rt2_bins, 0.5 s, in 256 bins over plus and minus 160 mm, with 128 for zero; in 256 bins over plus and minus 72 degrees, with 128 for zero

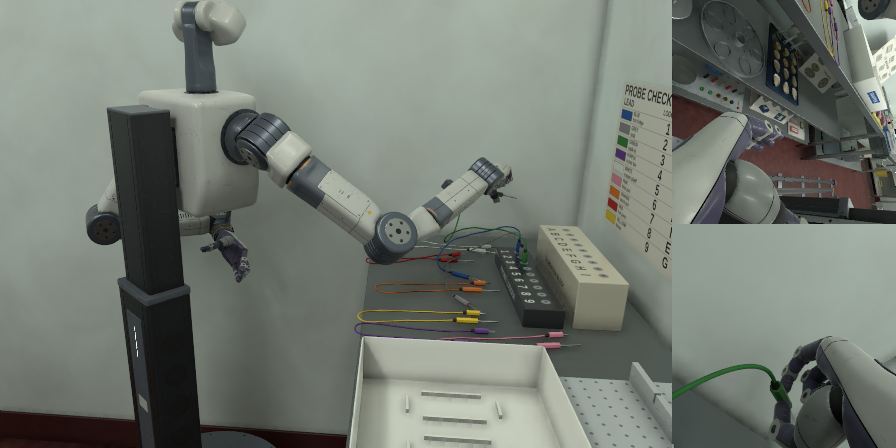R 722 -402 172, 64 4 -77, 65 51 56, 1, tips 17 35 106, 21 57 109, 7 45 62, -10 43 56, -22 42 51. L 98 27 15, -83 -56 -4, -51 73 46, 96, tips 15 12 123, 21 -106 124, 4 -106 125, -13 -107 122, -28 -104 102. Base. Camera -656 -1246 591, 64 70 -31, 74 -67 1

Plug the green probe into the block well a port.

0 128 86 142 167 135 89 255 129 132 125 129 124 125 128 128 128 128 128 128 128 128 128 128 128 128 128 128 128 0 128 128 128 128 128 128 128 128 128 128 128 128 128 128 128 128 128 128
